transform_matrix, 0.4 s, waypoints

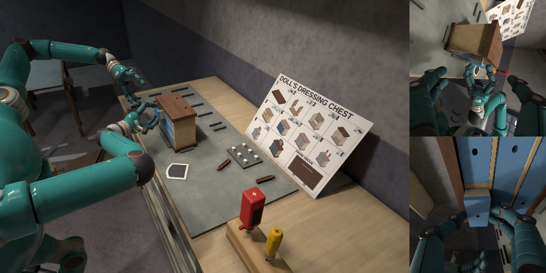R 561 220 140, 91 42 -1, -1 -1 -100, 38, tips 0 -28 146, 12 27 146, -12 27 146. L 530 325 187, 39 -79 -48, 23 -42 88, 110, tips 0 64 146, 12 -63 146, -12 -63 146. Base. Camera 339 -680 689, 36 72 -60, 89 -45 0
right matrix: 0.418 -0.008 0.909 0.561 -0.909 -0.011 0.418 0.220 0.006 -1.000 -0.012 0.140; gripper: 0.038; thumb: 0.000 -0.028 0.146; index: 0.012 0.027 0.146; middle: -0.012 0.027 0.146
left matrix: 0.892 0.232 0.389 0.530 0.452 -0.418 -0.788 0.325 -0.020 0.878 -0.478 0.187; gripper: 0.110; thumb: 0.000 0.064 0.146; index: 0.012 -0.063 0.146; middle: -0.012 -0.063 0.146
base: 0.000 0.000 0.000

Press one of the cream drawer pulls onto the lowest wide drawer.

right gripper: 0.055; thumb: 0.000 -0.037 0.146; index: 0.012 0.036 0.146; middle: -0.012 0.036 0.146
left thumb: 0.000 0.064 0.145; index: 0.012 -0.063 0.147; middle: -0.012 -0.063 0.147
